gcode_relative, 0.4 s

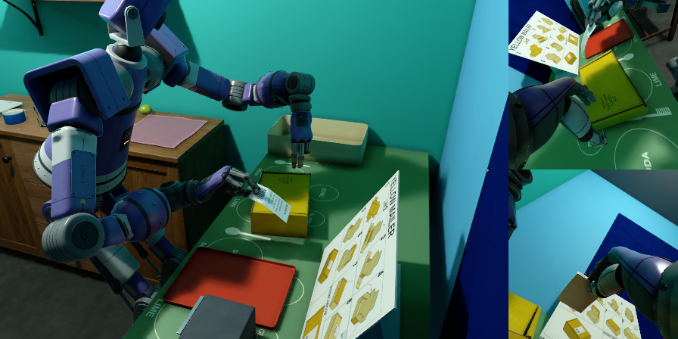R 449 -106 930, 94 3 -34, 34 1 94, 0, tips 15 43 124, 23 54 125, 6 54 125, -10 43 56. L 509 187 897, -5 17 -98, -27 95 18, 71, tips 15 -4 125, 24 -90 125, 7 -90 125, -10 -40 66. Base. Camera 679 -955 1461, -23 85 -47, 97 25 -2

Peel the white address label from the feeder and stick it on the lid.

T1 G91 G1 X11.7 Y89.8 Z-3.0 A0.0 B0.0 C2.2 S0.0
T2 G91 G1 X0.0 Y0.0 Z0.0 A0.0 B0.0 C0.0 S70.4
